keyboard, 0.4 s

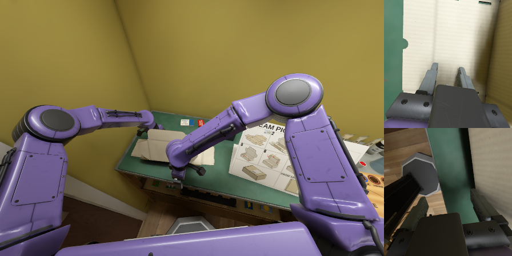R -46 593 217, 0 100 0, 22 0 98, 92. L -156 639 415, 36 93 -7, -21 1 -98, 43. Base. Head -5 50. Camera 1517, 0 76 65, 100 0 0

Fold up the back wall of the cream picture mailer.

R> d1 f4 w10 i3 l1
